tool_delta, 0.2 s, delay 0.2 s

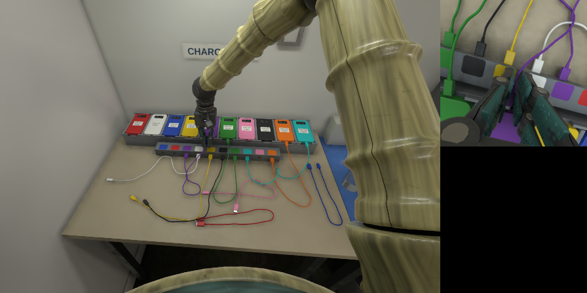R -55 611 649, 0 99 -10, -100 1 7, 11. Base. Camera 1494, 0 70 71, 100 0 0

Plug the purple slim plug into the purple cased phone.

R492500500500500500489 B500500500
